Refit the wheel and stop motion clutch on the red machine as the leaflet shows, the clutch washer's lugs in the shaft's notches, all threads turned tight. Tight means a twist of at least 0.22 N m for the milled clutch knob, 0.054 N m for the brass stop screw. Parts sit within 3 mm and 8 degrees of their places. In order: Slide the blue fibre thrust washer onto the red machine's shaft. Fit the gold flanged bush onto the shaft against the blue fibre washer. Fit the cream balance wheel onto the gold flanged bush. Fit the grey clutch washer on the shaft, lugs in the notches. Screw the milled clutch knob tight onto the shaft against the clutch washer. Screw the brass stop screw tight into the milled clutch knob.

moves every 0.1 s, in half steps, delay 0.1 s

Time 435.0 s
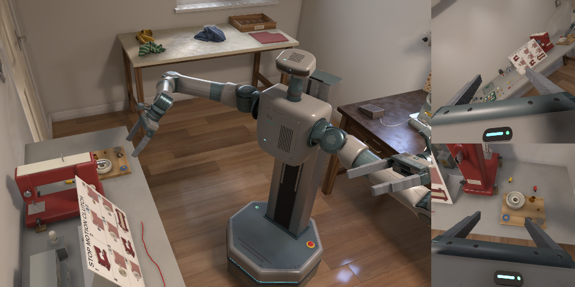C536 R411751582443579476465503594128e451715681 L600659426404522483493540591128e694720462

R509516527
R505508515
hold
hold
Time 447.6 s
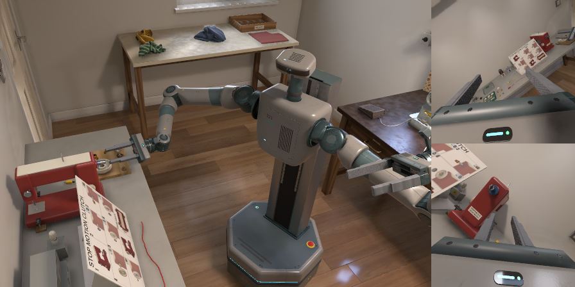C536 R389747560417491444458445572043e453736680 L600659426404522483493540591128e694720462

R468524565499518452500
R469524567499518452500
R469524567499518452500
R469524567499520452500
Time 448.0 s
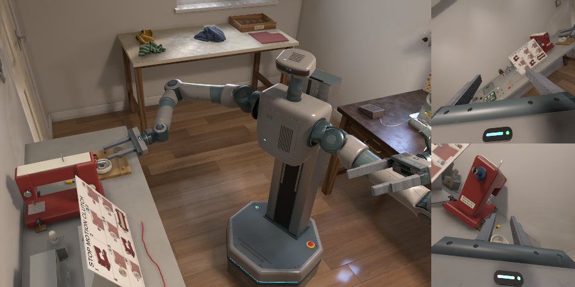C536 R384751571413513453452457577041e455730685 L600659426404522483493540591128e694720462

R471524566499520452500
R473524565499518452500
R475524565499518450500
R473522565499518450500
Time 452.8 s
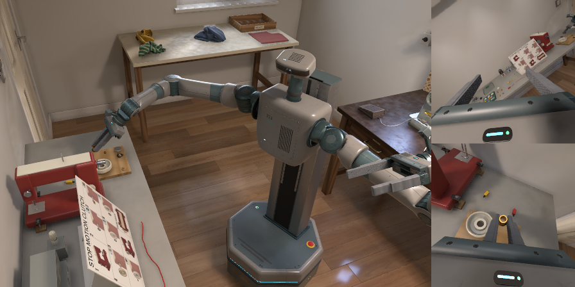C536 R364761592432569474450482584021e452721683 L600659426404522483493540591128e694720462

R540472456518470536500
R543474457516468537500
R543474457516468537500
R543474457516468537500
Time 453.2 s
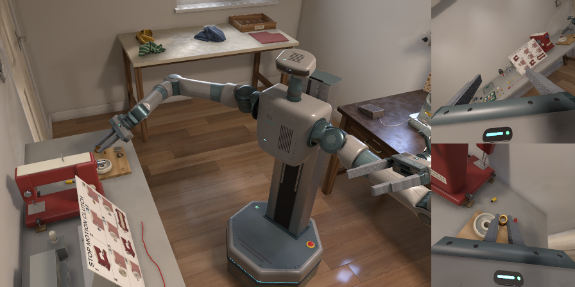C536 R371757585424557469442463573021e453722685 L600659426404522483493540591128e694720462

R543472457518470536500
R544474454518470536500
R544472454516470537500e501498502
R546472454516470537500
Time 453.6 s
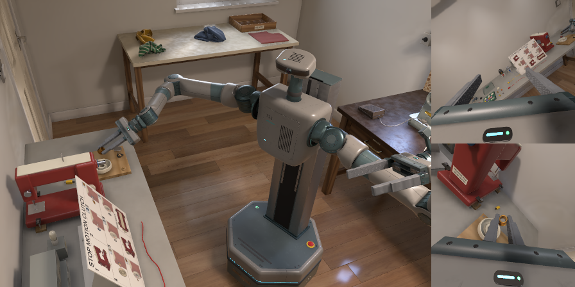C536 R377753578420545461440444558021e454723686 L600659426404522483493540591128e694720462

R547472456516468537500
R547474456518468536500
R547474456518468536500
R547474456518470536500
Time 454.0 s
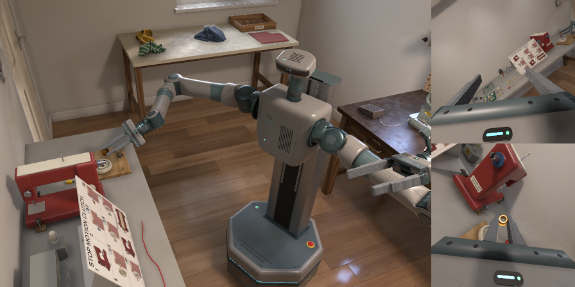C536 R384749570420533451445428542021e454722687 L600659426404522483493540591128e694720462

R547474456516470537500
R549474455516470537500
R549474455516470537500
R549474455517468539500
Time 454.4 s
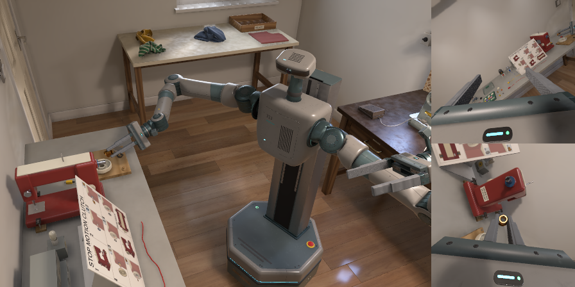C536 R391745563423523441455414525021e454723687 L600659426404522483493540591128e694720462

R549476455519468538500
R551476454518468536500
R551476454518470536500
R551476454516470537500
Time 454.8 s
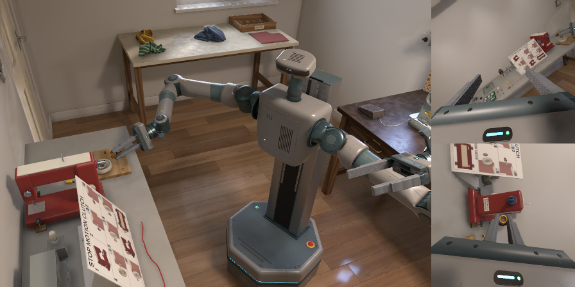C536 R399742555430515430471405509021e454724687 L600659426404522483493540591128e694720462

R551476456516470537500
R547478458516470537500
R540478456515470535500
R513482454514476529500
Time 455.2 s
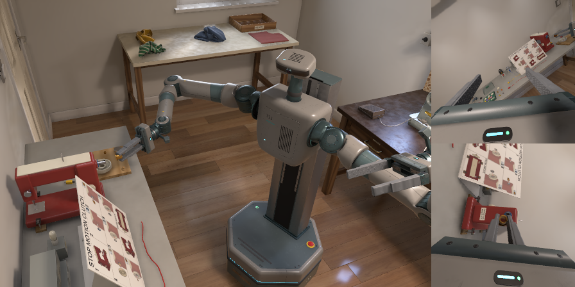C536 R406738548440509420489401497021e454724686 L600659426404522483493540591128e694720462

R483486455511482522500
R463490462506488513500
R457494472
R468496485e490494482
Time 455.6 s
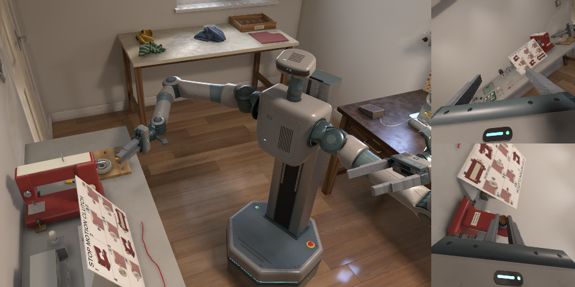C536 R406736540449507415504401489021e452724682 L600659426404522483493540591128e694720462

Re494496487
hold
hold
hold
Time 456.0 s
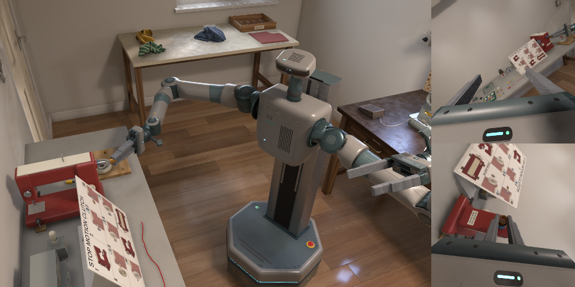C536 R402736538450507414505401489021e451724680 L600659426404522483493540591128e694720462

R493496498
R484496497500502500500
R479496494
R479498494
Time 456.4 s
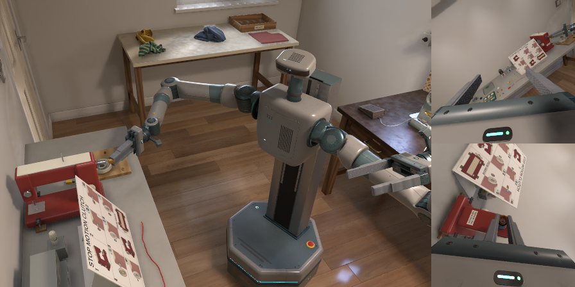C536 R400736537449507414505401489021e450724679 L600659426404522483493540591128e694720462

R482498495
R484498497
R489498497
hold
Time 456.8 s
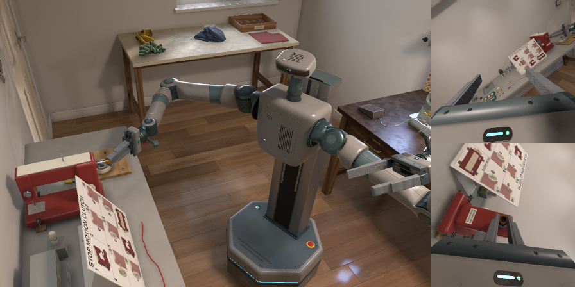C536 R397736536449507414505401489021e450724677 L600659426404522483493540591128e694720462

hold
hold
hold
R497496499486500494500
R493496498471498488500
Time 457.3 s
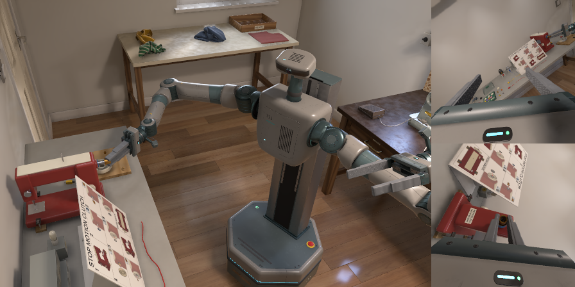C536 R397736536449507414505401489021e449724677 L600659426404522483493540591128e694720462

R490496495460498486500
R488496495455500483500
R486494494454502481500
R486494494453500479500
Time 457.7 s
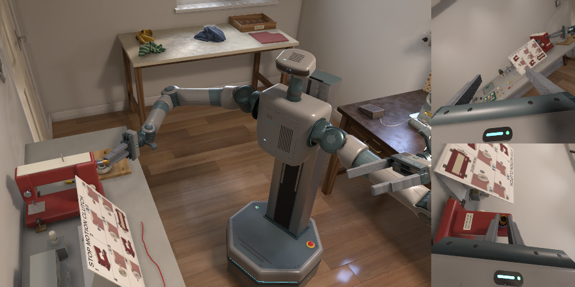C536 R395735535449493414497401510021e451735676 L600659426404522483493540591128e694720462

R490494495452500480500e531622465
R488494495452500482500e540634454
R486494496452500482500e548642441
R484494495454500481500
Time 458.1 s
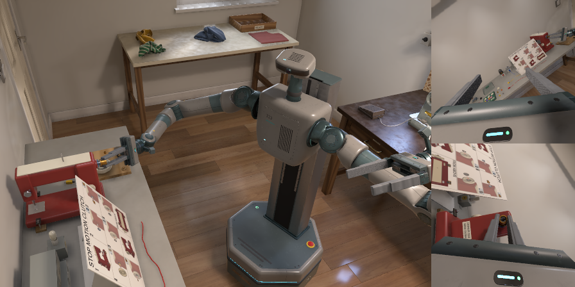C536 R393735534448477418487407535021e455753671 L600659426404522483493540591128e694720462

R484496497466502486500
hold
hold
R498498501
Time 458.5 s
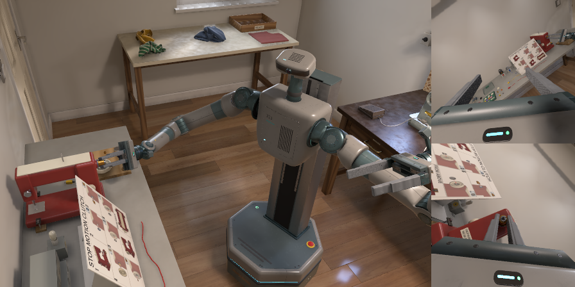C536 R391735534446466423481416550021e462772662 L600659426404522483493540591128e694720462

hold
hold
hold
R498498501500500500520
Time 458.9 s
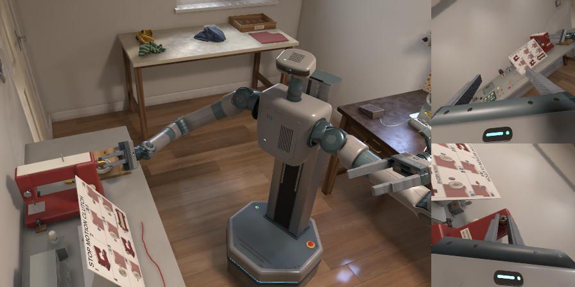C536 R391735534446466423480416551021e463773662 L600659426404522483493540591128e694720462

hold
hold
hold
hold
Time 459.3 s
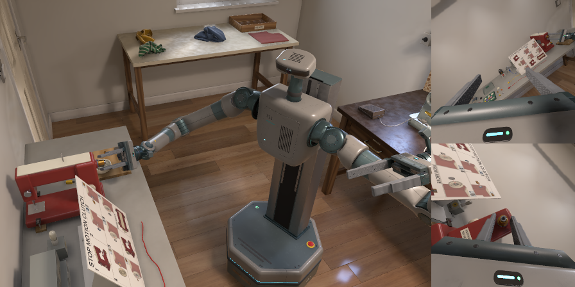C536 R390735534446466423480416551041e463773661 L600659426404522483493540591128e694720462

hold
hold
R512506519
R525514538500500500540
R537524562499502498540
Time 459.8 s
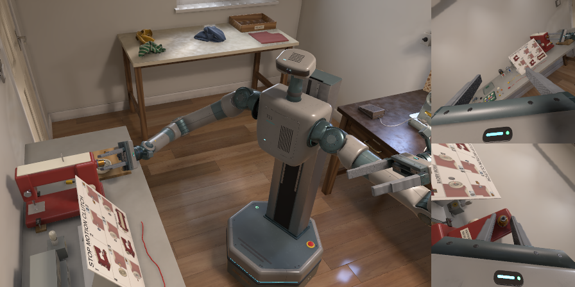C536 R391735534446466423480416551041e463773662 L600659426404522483493540591128e694720462

R541526575498504492540
R532528574496510482534
R516528569495516470500
R499526555494520462500e484442549
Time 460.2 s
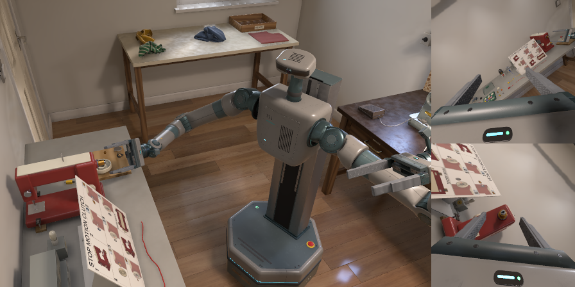C536 R396739544443468424478417552108e467773673 L600659426404522483493540591128e694720462

R486526547494522456500
R480524542494524454500
R479524540496524453500
R479524540496524453500
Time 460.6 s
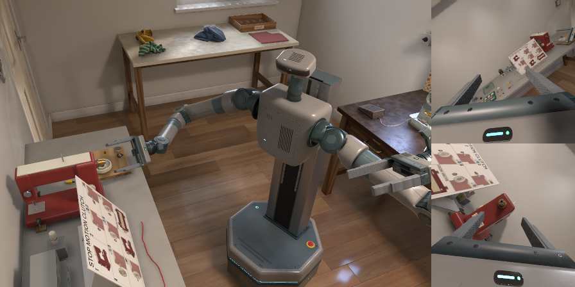C536 R395743552429479433467426558108e465764679 L600659426404522483493540591128e694720462

R481524540496524453500
R483524539494524454500
R485524538494524454500
R485522538494524454500
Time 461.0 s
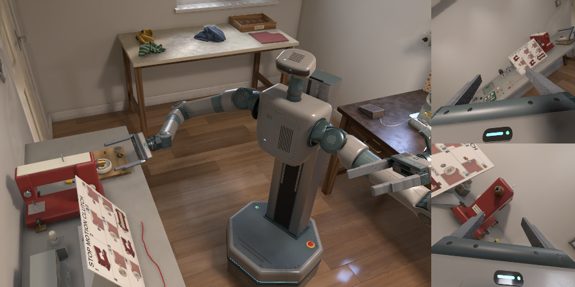C536 R392747558418496443458437566108e462760680 L600659426404522483493540591128e694720462

R485522538496524453500
R485522538496524453500
R485524538494524454500
R487522538494524454500
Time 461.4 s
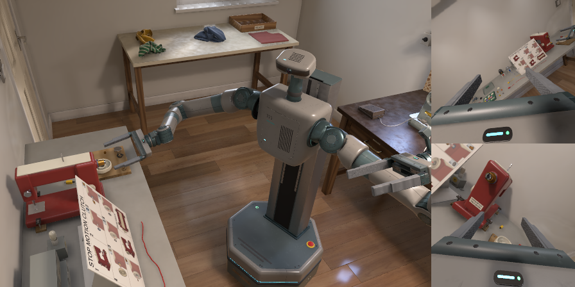C536 R390751564412516454453452574108e460758677 L600659426404522483493540591128e694720462

R487522540494524454500e482484476
R489522539494524454500e480480477
R489522539494524454500e481484474
R491522538494524454500
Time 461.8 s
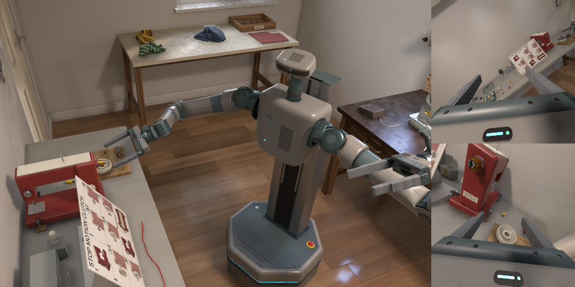C536 R387754570414536465453467582108e457755674 L600659426404522483493540591128e694720462

R491522538494524454500
R493520538494524454500
R493520538494524454500
R495520537494524454500
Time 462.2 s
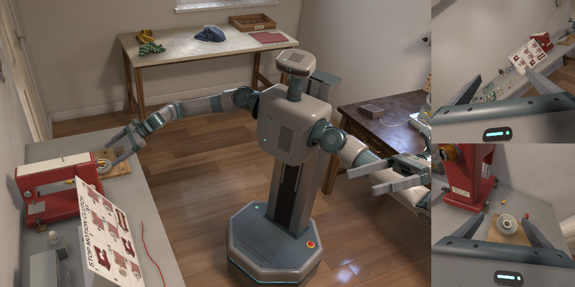C536 R386758576421556474457482589108e455753670 L600659426404522483493540591128e694720462

R493522536494524454500
R486532530495520458500
R477542520495518466500
R470546510497512476500
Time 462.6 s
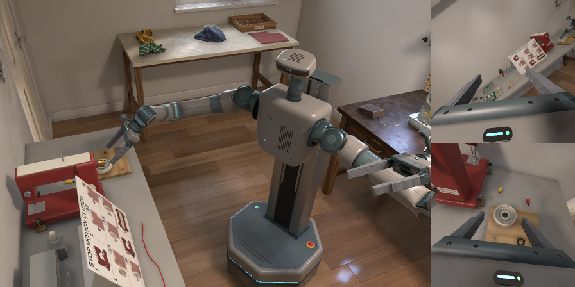C536 R385762581435573480466495594108e453752666 L600659426404522483493540591128e694720462

R472544503
R479530500
hold
hold
